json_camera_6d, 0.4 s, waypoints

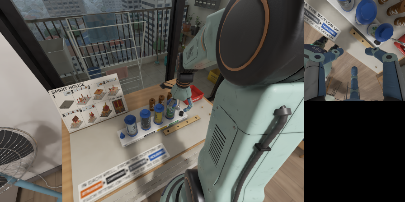R 133 33 642, 0 70 71, 79 -44 43, 62, tips 0 -39 146, 34 19 146, -34 19 146. Base. Camera 749, 0 -70 -71
{"arm": {"position": [0.133, 0.033, 0.642], "rotation": [-0.617, -0.563, 0.550, 0.787, -0.440, 0.433], "gripper": 0.062, "thumb": [0.000, -0.039, 0.146], "index": [0.034, 0.019, 0.146], "middle": [-0.034, 0.019, 0.146]}, "base": [0.000, 0.000, 0.000]}

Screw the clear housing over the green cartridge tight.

{"done": true}
